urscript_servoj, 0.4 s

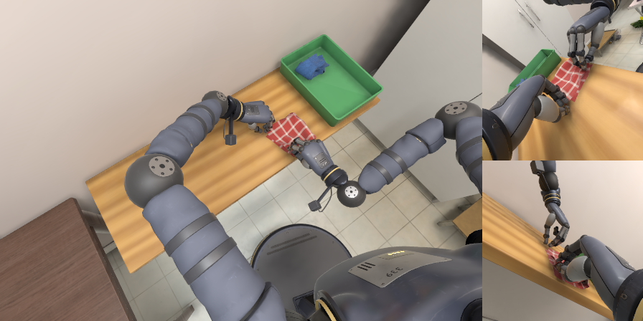R joints 68 28 -120 123 -30 -88 110, 464 -11 23, 64 19 -75, 71 21 67, 0, tips 16 43 123, 22 54 125, 4 52 124, -10 43 56, -22 42 51. L joints 95 24 -129 70 -9 47 81, 564 56 24, -3 -20 -98, 12 97 -21, 4, tips 15 -36 124, 21 -55 126, 4 -55 125, -10 -40 66, -21 -39 59. Torso joints 638. Base. Camera 228 238 751, 33 -10 -94, -32 -95 -1
servoj([1.1798, 0.4837, -2.0952, 2.1438, -0.5228, -1.5292, 1.9120]) # right
rq_move(255) # right
set_thumb([0.016, 0.043, 0.123]) # right
set_index([0.022, 0.054, 0.125]) # right
set_middle([0.004, 0.052, 0.124]) # right
set_ring([-0.010, 0.043, 0.056]) # right
set_little([-0.022, 0.042, 0.051]) # right
servoj([1.6596, 0.4214, -2.2505, 1.2226, -0.1565, 0.8173, 1.4178]) # left
rq_move(244) # left
set_thumb([0.015, -0.036, 0.124]) # left
set_index([0.021, -0.055, 0.126]) # left
set_middle([0.004, -0.055, 0.125]) # left
set_ring([-0.010, -0.040, 0.066]) # left
set_little([-0.021, -0.039, 0.059]) # left
set_torso([0.638])
set_base([0.000, 0.000, 0.0000])

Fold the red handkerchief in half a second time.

set_thumb([0.019, 0.064, 0.113]) # right
set_index([0.021, 0.042, 0.120]) # right
set_middle([0.005, 0.042, 0.118]) # right
set_little([-0.021, 0.041, 0.052]) # right
servoj([1.6598, 0.4220, -2.2501, 1.2141, -0.1566, 0.8266, 1.4168]) # left
rq_move(245) # left
set_base([0.000, 0.000, -0.0002])
